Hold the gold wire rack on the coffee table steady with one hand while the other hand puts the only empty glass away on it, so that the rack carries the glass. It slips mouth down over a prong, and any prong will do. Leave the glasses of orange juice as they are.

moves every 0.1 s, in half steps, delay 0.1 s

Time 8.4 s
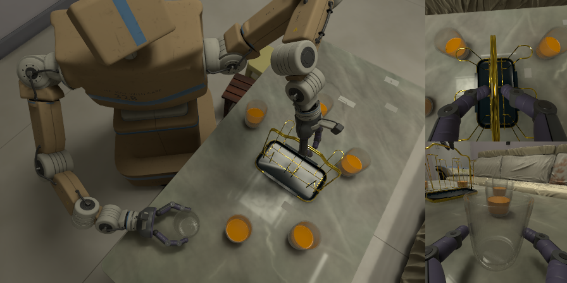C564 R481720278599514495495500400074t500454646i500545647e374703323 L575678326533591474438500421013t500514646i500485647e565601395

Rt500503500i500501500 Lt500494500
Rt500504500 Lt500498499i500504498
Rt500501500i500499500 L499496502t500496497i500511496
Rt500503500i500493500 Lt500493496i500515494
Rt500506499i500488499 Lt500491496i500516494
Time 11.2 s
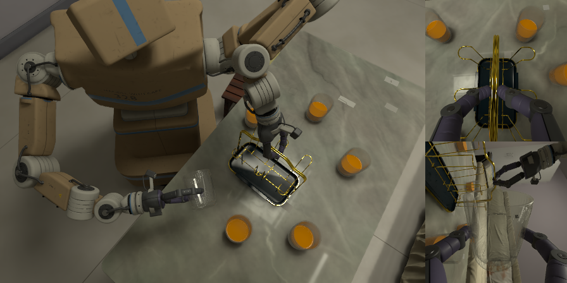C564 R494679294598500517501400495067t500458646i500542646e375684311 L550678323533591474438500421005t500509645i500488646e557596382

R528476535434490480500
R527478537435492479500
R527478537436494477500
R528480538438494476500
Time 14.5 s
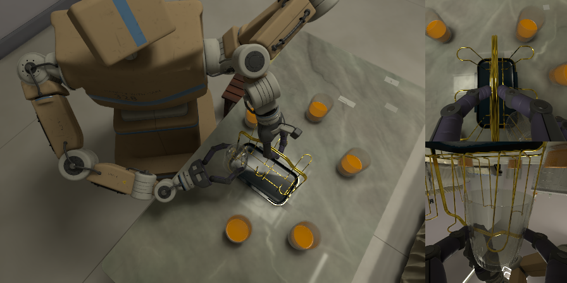C564 R520697326591486540459500591067t500459646i500542646e402688318 L550678323533591474438500421005t500509645i500488646e557596382

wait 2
R499496502
R499502502
R499506502
R499506502
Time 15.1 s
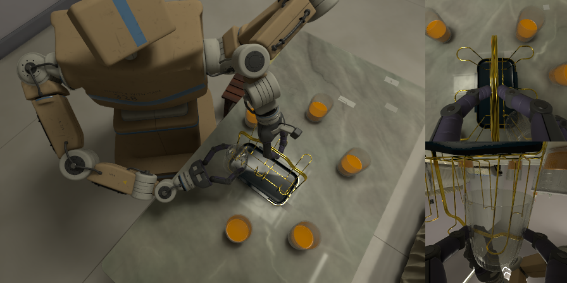C564 R520698326591486540460500591067t500459646i500542646e403689319 L550678323533591474438500421005t500509645i500488646e557596382

R498506503
R498508503
R499496502 L499494502
hold
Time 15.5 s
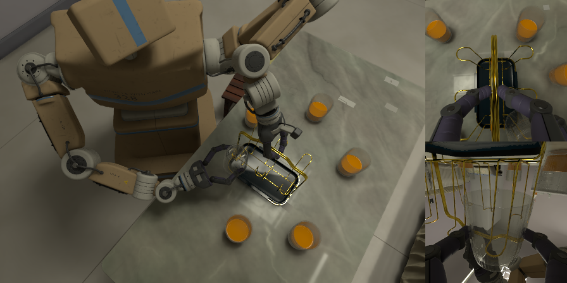C564 R520699326590485540459500591067t500459646i500542646e403690319 L550678323533591474438500421005t500509645i500488646e557596382

hold
hold
L496496502
hold
Rt500522496i500466492
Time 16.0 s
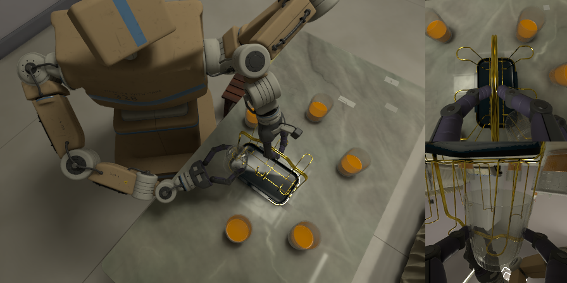C564 R520699326591486540460500591067t500459646i500542646e403690319 L551678323533591474438500421005t500509645i500488646e557596382

Rt500509499i500485498
Rt500499500i500501500
Rt500497500i500503500
Rt500496500i500504500
Rt500490500i500510500
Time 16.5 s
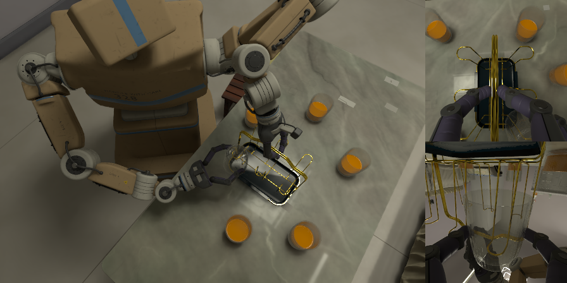C564 R520699326591486540460500591071t500456646i500544646e403690319 L550678323533591474438500421005t500509645i500487646e557596382

Rt500491500i500508500
Rt500494500i500505500
Rt500499500
hold
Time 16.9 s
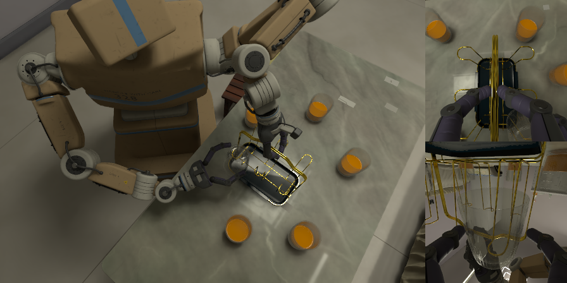C564 R520699326591486540460500591088t500447646i500552646e403690319 L550678323533591474438500421005t500509645i500488646e557596382

R496496502
R488496498
R478496493
R463494486
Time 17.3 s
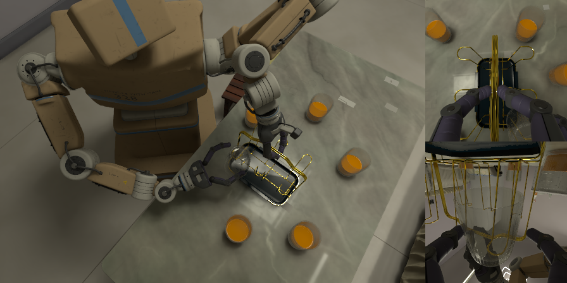C564 R519699326591486540460500591088t500447646i500552646e402690319 L550678323533591474438500421005t500509645i500488646e557596382

R449492480
R440484475
R433474472
R434460473
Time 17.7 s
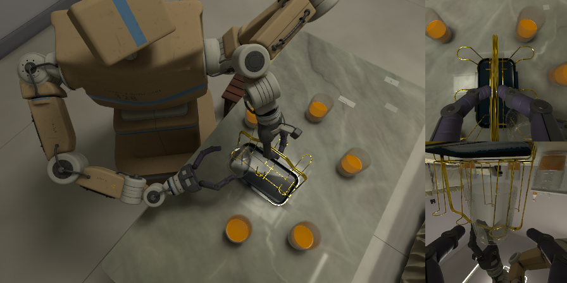C564 R510698321591486540460499592088t500447646i500552646e393689315 L550678323533591474438500421005t500509645i500488646e557596382

R443452478
R457450483
R464454487
R476464491
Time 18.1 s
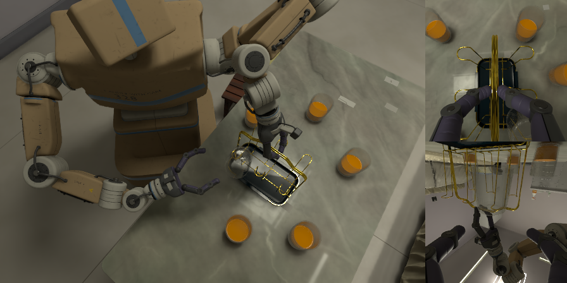C564 R499689316591486540460500592088t500447646i500552646e381684311 L550678322533591474438500421005t500509645i500488646e557596382

R482472493
R488484498
R494492501
hold
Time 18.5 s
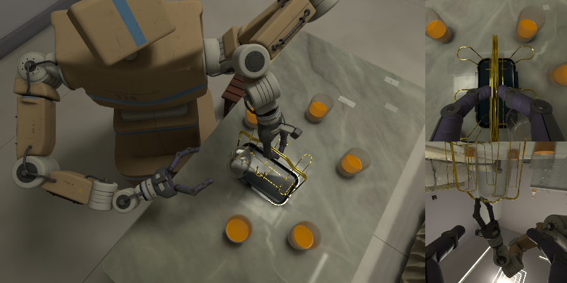C564 R495684315591486540460499592088t500447646i500552646e377682310 L550678323533591474438500421005t500509645i500488646e557596382

hold
L503492502
L510490503
L522490505
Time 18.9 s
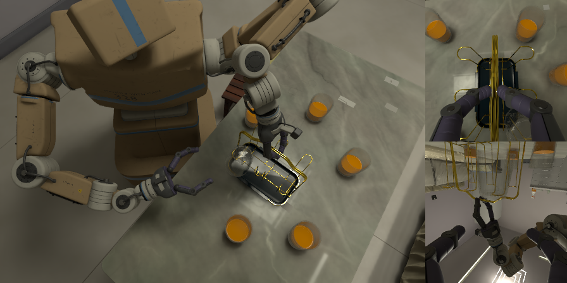C564 R495684315591486540460500591088t500447646i500552646e377682310 L551678323533591474438500421005t500509645i500488646e557596383

L532488505
L542490505500498500500
L549490506
L552492508498498499500e519516515
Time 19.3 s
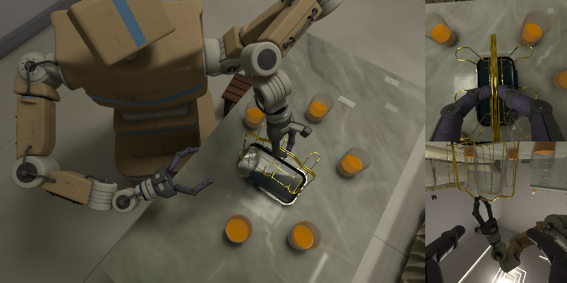C564 R495684315591486540460500591088t500447646i500552646e377682310 L557677323532591474439500421005t500509645i500488646e561599386

L554492510498496499500e512510520
L549494509e510508516
L542494505e512510510
L535496505e509508505
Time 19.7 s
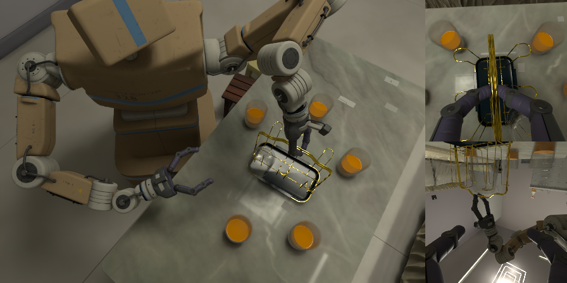C564 R495684315591486540460500591088t500447646i500552646e377682310 L568677325533591475440499420005t500509645i500488646e565601391

L527498504e505504504
L517498504500500497500e499500502
L510502503t500484492i500526487e494496498
Lt500494498i500510497
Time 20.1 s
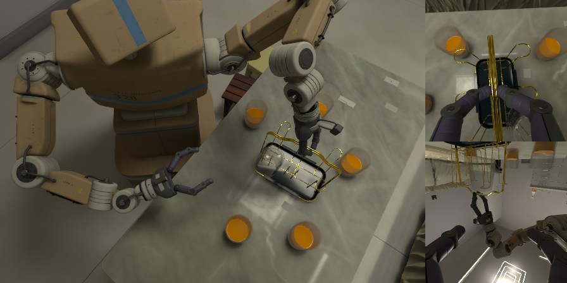C564 R495684315591486540460500591088t500447646i500552646e377682310 L575678325533591475441500420005t500509645i500488646e567603393

Lt500501500i500499500
L499500502t500503500i500497500
Lt500504499i500495499
Lt500513500i500488500
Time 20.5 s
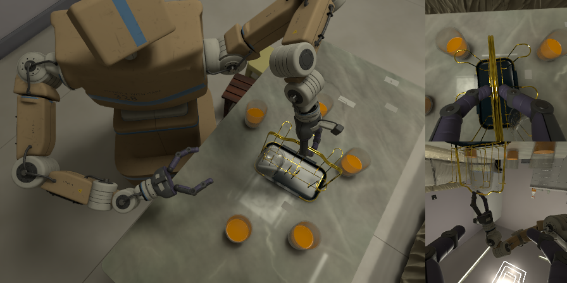C564 R495684315591486540460500591088t500447646i500552646e377682310 L575679325534591475441500420009t500512646i500486647e566602393

Li500490500
Lt500508500i500495500
Lt500502500
Li500501500
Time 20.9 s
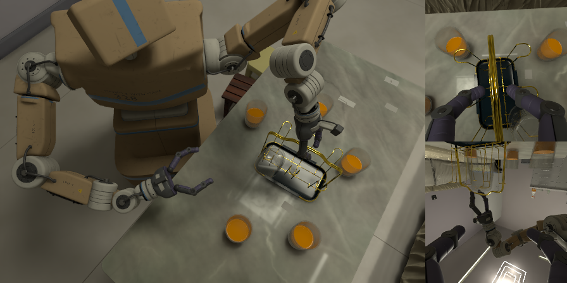C564 R495684315591486540460500591088t500447646i500552646e377682310 L575679325534591475440500420031t500524646i500476646e566602393

L498494503
L495486506
L491476508
L487464510
L483452512
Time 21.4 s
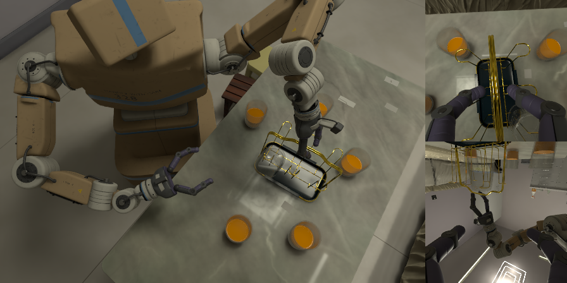C564 R495684315591486540460500591088t500447646i500552646e377682310 L574677326534591475440500420030t500524646i500477646e565602394

L480438515
L479432517
L480430515
L483434512
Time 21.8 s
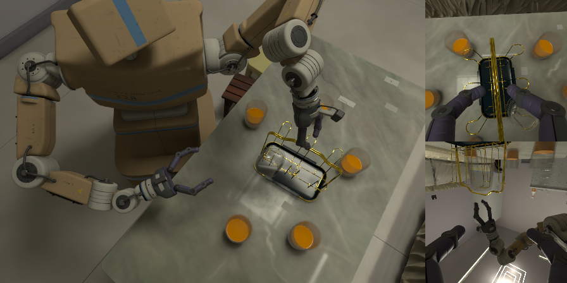C564 R495684315591486540460500591088t500447646i500552646e377682310 L571666328534591475440500420030t500524646i500477646e560597399

L487442510
L488452508
L492462507
L493472505
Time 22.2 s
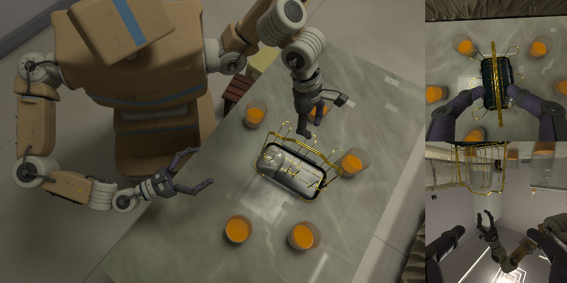C564 R495684315591486540460500591088t500447646i500552646e377682310 L568654330534591475440500420030t500524646i500477646e554593402

hold
L498492503
L499496502
hold
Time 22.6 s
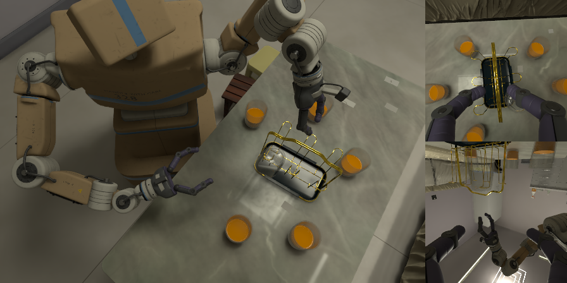C564 R495684315591486540460499591088t500447646i500552646e377682310 L568651331534591475440500420030t500524646i500477646e552592403

hold
hold
hold
hold
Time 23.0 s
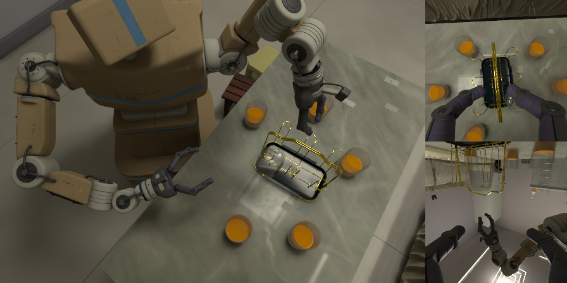C564 R495684315591486540460500591088t500447646i500552646e377682310 L568651331534591475440500420030t500524646i500477646e552592402

hold
hold
hold
hold
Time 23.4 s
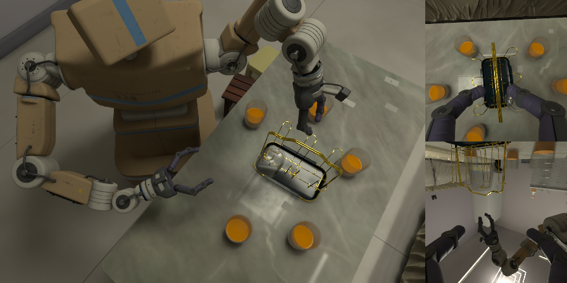C564 R495684315591486540460500591088t500447646i500552646e377682310 L568651331534591475440500420030t500524646i500477646e552592402

done
